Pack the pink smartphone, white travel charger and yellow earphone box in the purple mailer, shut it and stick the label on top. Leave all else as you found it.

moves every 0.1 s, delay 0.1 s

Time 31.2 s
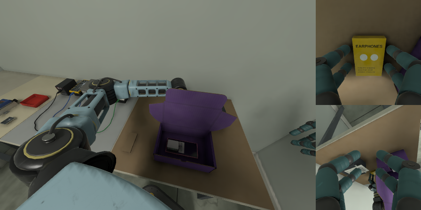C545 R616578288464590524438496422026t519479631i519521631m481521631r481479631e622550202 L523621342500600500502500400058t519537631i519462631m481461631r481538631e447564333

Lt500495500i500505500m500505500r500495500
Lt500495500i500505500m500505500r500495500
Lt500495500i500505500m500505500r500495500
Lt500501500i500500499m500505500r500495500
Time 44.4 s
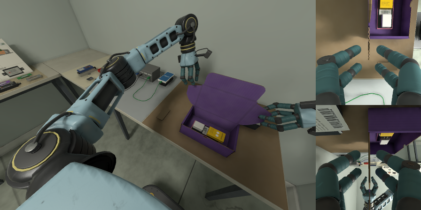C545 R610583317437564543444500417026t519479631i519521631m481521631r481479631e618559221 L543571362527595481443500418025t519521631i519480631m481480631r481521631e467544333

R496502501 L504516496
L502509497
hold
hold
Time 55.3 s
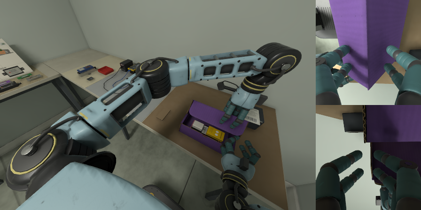C545 R580596293557507582418499557018t519483631i519517631m481517631r481483630e615576217 L572580315497600496557504582061t518538631i519461631m481461631r481538631e499540318

R543497497502500510500 Lm500504500
R553496515503500515500
R560495528504500520500e508469465 Li500503500m500504500
R562494536504500523500
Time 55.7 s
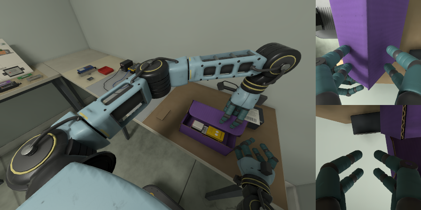C545 R594595293556512582419488557018t519483631i519517631m481517631r481483630e619570202 L572580315497600497558504582061t518538631i519461631m481461631r481538631e499540319

R562493541504500525500
R559491545503501527500 Li500503500m500504500
R555488547503501530500
R547484548502502535500e503482515
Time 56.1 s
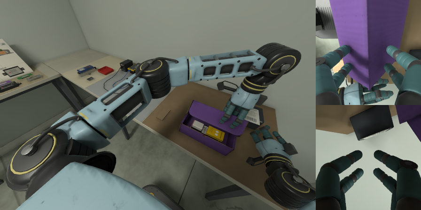C545 R614594306551524582426464557018t519483631i519517631m481517631r481483630e621562196 L572580315497600497558504582060t518538631i519462631m481462631r481538631e499540319

R537479549500502540500
R525474548498503544500
R511470546496504547500
R498467543494505549500
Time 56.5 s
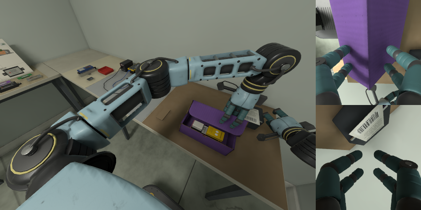C545 R627589322538545581451436559018t519483631i519517631m481517631r481483630e622556202 L572580315497600497558504582060t518538631i519462631m481462631r481538631e498540319

R487466540492506550500
R478472537490507551500
R471480535487508551500
R465494533485509549500 Li500503501
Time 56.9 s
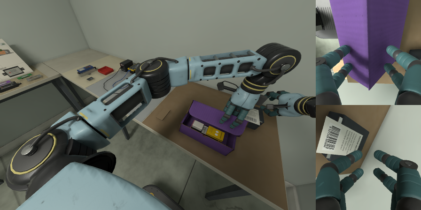C545 R623580335512567573497427568018t519483631i519517631m481517631r481483630e620549216 L572580315497600497558504582060t518538631i519462631m481462631r481538631e498540318

R460509530483509545500
R458527525483509539500
R458541520483508533500
R459549516485507527500 Li500503500
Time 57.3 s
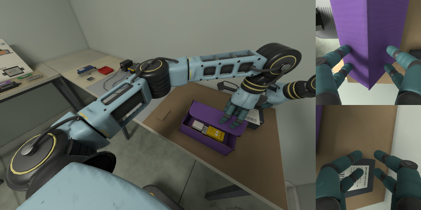C545 R610584344481579559537451578018t519483631i519517631m481517631r481483630e612549235 L572580314497600497558504582060t518538631i519462632m481462631r481538631e499540318

R461551514487506521500
R463548512489505516500e475519527 Lm500503499
R465541511492503511500e477515523
R468533509495502507500
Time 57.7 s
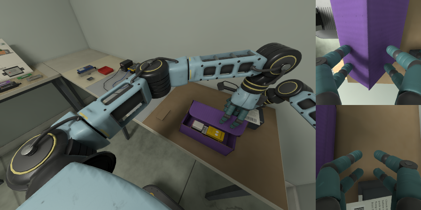C545 R597600349464580548552475581018t519483631i519517631m481517631r481483630e604556246 L572580314497600497557504582060t518538631i519462631m481463631r481538631e498540318

R471524507
R476517503 Lm500502500
R482510500
R488505498
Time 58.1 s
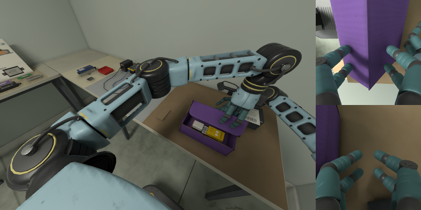C545 R588609351461580546554479581018t519483631i519517631m481517631r481483630e600560250 L572580314497600497557504582060t518538631i519462631m481463630r481538631e499540318

Li500503499m500501501
R498500499
hold
Lm500501500
hold
Li500502500
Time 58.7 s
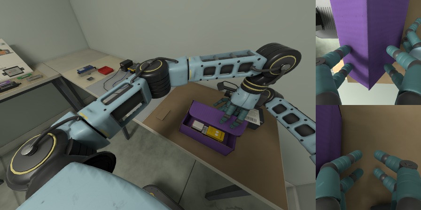C545 R586610351461580546554479581018t519483631i519517631m481517631r481483630e600561249 L572580314498600496557504582060t518538631i519462631m481462632r481538631e498540318

hold
Lm500500501
hold
R500500499
hold
Lm500500499
R499499499 Li500503501
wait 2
L498505500502499499500
L497510499504497497500i500503500
L497516499506497495500
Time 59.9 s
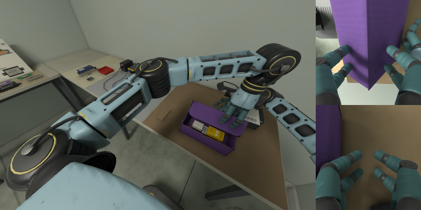C545 R586610351461580546554479581018t519483631i519517631m481517631r481483630e600561249 L572581314498600497557504582060t518538631i519462631m481462631r481538631e498540318

L497521499508498494500m500501501
L497524498510500493500
L496524497511500493500
L495522495513500492500
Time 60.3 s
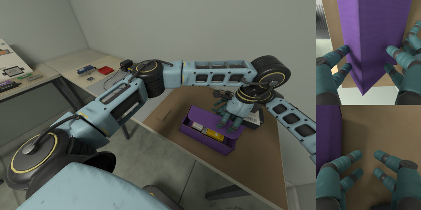C545 R586610351461580546554479581018t519483631i519517631m481517631r481483630e600561249 L571587314504600506555493583060t518538631i519461631m481461631r481538631e495542322

L494519494514500491500
Rr500500501 L495517493515500490500i500504500
L495517493514500490500m500503500
L496517495513500491500
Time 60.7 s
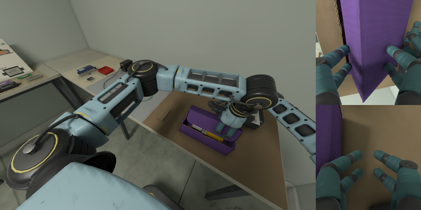C545 R586610351461580546554479581018t519483631i519517631m481517631r481483631e600561249 L570594312514597522553475581060t518538631i519462631m481461631r481538631e491543324

L497516496511501493500
L498512498503501498500r500499500
L499508499494501504500
L499506499487500508500
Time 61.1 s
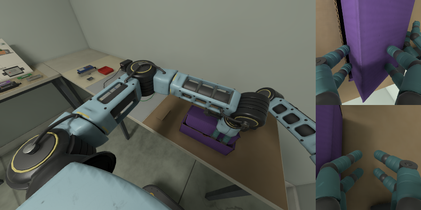C545 R586610351461580546554479581018t519483631i519517631m481517631r481483631e600561249 L569598311520593530551464578061t518539631i519462631m481461631r481539631e489544326

L498506498484500510500t500499500m500503499
L498507498483500511500
L498508497483500511500t500499500i500503499
L498508498485501510500m500499500r500498500
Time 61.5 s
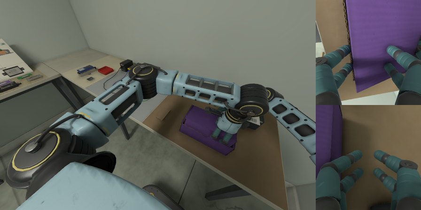C545 R586610351461580546554479581018t519483631i519517631m481517631r481483631e600561249 L568600309509599514554484583059t518538631i519464631m481464631r481539631e490547325

L499508499488501508500t500499500i500499499
L499507500491500506500i500498500
L500506500494500504500t500498500
Lr500496499
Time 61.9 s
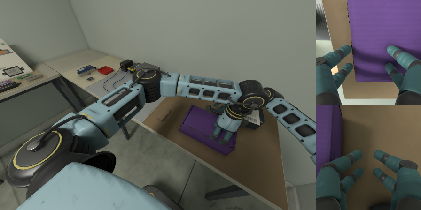C545 R586610351461580546554479581018t519483631i519517631m481517631r481483631e600561249 L568602309500600500555500584059t518539631i519464631m481463631r481540631e493549323

Li500499500
Lr500496500
Lr500499500
Lr500501500
Lr500502500
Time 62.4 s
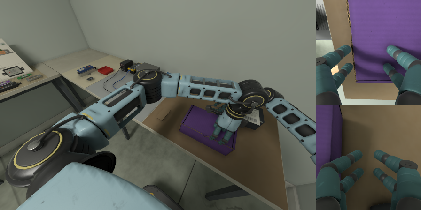C545 R586610351461580546554479581018t519483631i519517631m481517631r481483631e600561249 L568603309499600499555501584060t518538631i519462631m481463631r481536630e493550323

R500497501t500494500i500506500m500506500r500494500 L499498500t500494500i500505500m500505500r500495500
R502494504 L499492500t500495500
R505485507 L499483501499501500500t500495500i500505500m500505500
R506474509 L497473502499503500500t500495500i500505500m500505500r500495500
R508467503501501497500 L492471507500508500500t500495500i500505500m500505500r500496500
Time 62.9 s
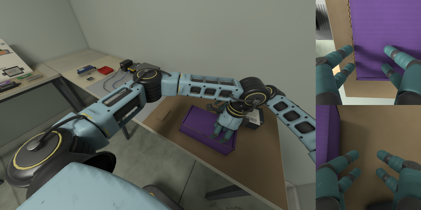C545 R587607353461580546554479581029t519477631i519522631m481522631r481478631e598560250 L568600309499600498555502583050t518533631i519467631m481467631r481532630e493549323

R512465493502502492500 L485476515500517499500t500495500i500505500m500505500r500496500
R519469479504504486500 L477483525500526499500t500495500i500505500m500505500r500496500
R525474466506505481500e541479456 L472488533499534499500t500495500i500505500m500505500r500496500
R529482456507506477500e542477445 L470491538499539499500t500495500i500505500m500505500r500496500
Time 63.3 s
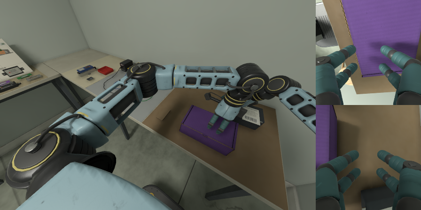C545 R592596350471582549554472579030t519477631i519523631m481523631r481477631e602555248 L563592315500600498571502570039t518527631i519472631m481472631r481528631e489546325

R531488450508507475500e537479443 L471492541500542499500t500495500i500505500m500505500r500496500
R531495449508508475500 L474494542500543499500t500495500i500505500m500505500r500496500
R531501449509508474500 L477495543501544500500t500496500i500504500m500505500r500496500
R528508451510508474500 L481497544501544500500t500495500i500504500m500505500r500496500
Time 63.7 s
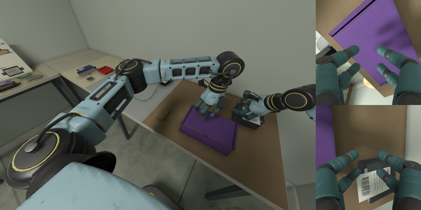C545 R604592335499581559549449571030t519477631i519523631m481523631r481477631e615547229 L554589328500600498596501530027t518521631i519478631m481478631r481523631e479545330

R522514453512509473500 L485499544501544500500t500496500i500504500m500505500r500496500
R513519461514509474500 L489500542501542499500t500496500i500504500m500505500r500496500
R504523471515509476500 L492501539501539499500t500496500i500504500m500505500r500502500
R500523484514507481500 L494501534502534499500t500496500i500504500m500505500
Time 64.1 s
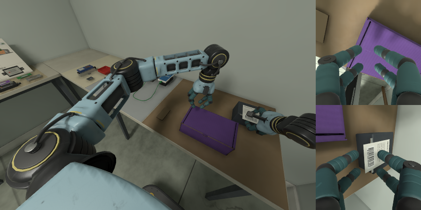C545 R612596321529568568537427557030t519477631i519523631m481523631r481477631e621548213 L549589343499600498598500480018t518516631i519482631m481483631r481519631e475545332

R501522497511506486500 L495502528502528499500t500496500i500504500m500505500
R503518505507503491500 L497501520501521499500t500496500i500504500m500505500
R504512508 L497501514501514499500t500496500i500504500m500505500
R504507506501501498500 L498500507501509500500t500496500i500504500m500505500
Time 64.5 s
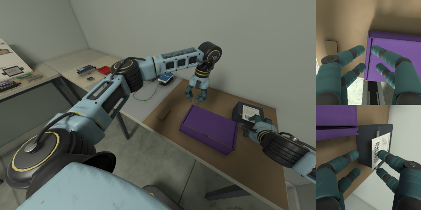C545 R613603319542554573528416546030t519477631i519523631m481523631r481477631e621555211 L548589352500600499587500451009t518511631i519486631m481489631r481522631e475545331

R502503503 Lt500495500i500499500m500505500r500501500
L499499500t500495500m500505500
Lt500499500i500501500m500501499r500499500
Lt500495497i500512496m500509495r500489497
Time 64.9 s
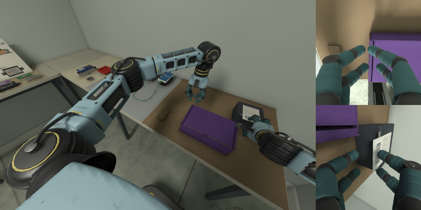C545 R614605321543553573527415545030t519477631i519523631m481523631r481477631e620556213 L548589354500600500584500446003t518506631i519487631m481494631r481523631e475545331

Lt500498500i500504500m500501500r500496500
R499499500 Li500503501r500497501
R502499504 Li500502501r500499501
R504500509 Lt500499500i500504500r500497501
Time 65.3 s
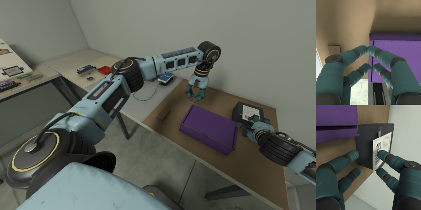C545 R614605321543553573527415546030t519477631i519523631m481523631r481477631e620556213 L548589354500600500584500446000t518505631i519491631m481496630r481518630e475545331

R507500514e498496511 Li500505500r500496501
R509500516 Lr500496501
R508499513 Lr500495500
R505500509 Lr500494500
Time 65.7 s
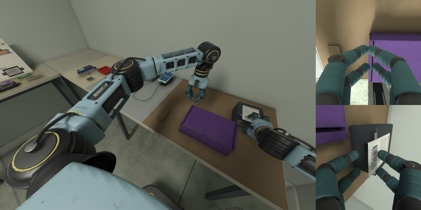C545 R617605325543553573527415546030t519477631i519523631m481523631r481477631e620556216 L548590354500600500584500446000t518506632i519492632m481496631r481514631e475546331

R503499505 Lr500494500
Lr500495500
Lr500494499
Lt500496498i500508497m500505498r500495498
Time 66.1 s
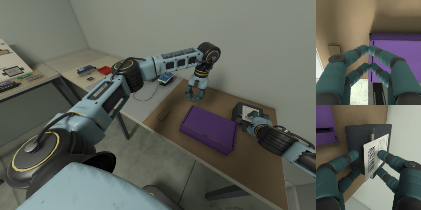C545 R618605327543553573527415546030t519477631i519523631m481523631r481477631e619556218 L548590354500600500584500446000t518506632i519493632m481495631r481509632e475546331

Lt500495498
R499500499
Lr500496498
Lm500505498
hold
Lt500496498i500507497
hold
Lt500497498
hold
Rt500505500i500496500m500496500r500506499 Li500506497
R499499500
R499498501t500505500i500496500m500496500r500506500
